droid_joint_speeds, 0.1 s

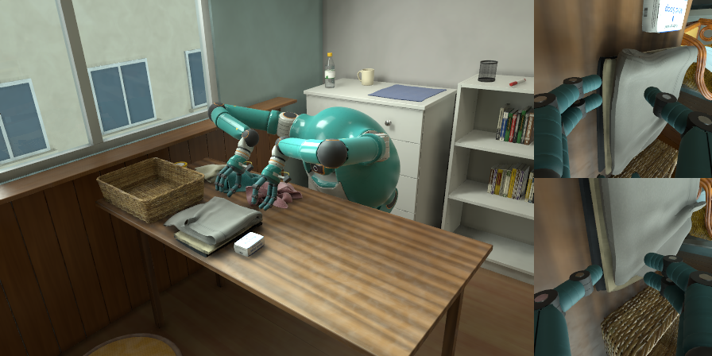R joints 124 80 -83 139 54 -76 88, 530 -157 840, 67 8 -73, 73 9 68, 45, tips 0 -31 145, 12 30 147, -12 31 146. L joints 134 46 -86 126 -118 97 116, 508 26 840, 66 8 -75, 74 9 67, 46, tips 0 32 146, 12 -31 147, -12 -31 147. Torso joints 285. Base. Camera 1383 1141 1557, -58 -71 -40, -75 65 -6

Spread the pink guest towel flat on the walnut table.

[0.29, 0.09, 0.15, -0.19, 0.85, -0.06, -0.40, 0.64, 0.000, 0.000, 0.000, 0.000, 0.000, 0.000, 0.000, 0.000, 0.000, 0.11, 0.22, 0.30, -0.06, 0.60, -0.08, -0.31, 0.64, 0.000, 0.000, 0.000, 0.000, 0.000, 0.000, 0.000, 0.000, 0.000, 0.013, 0.000, 0.000, 0.00]
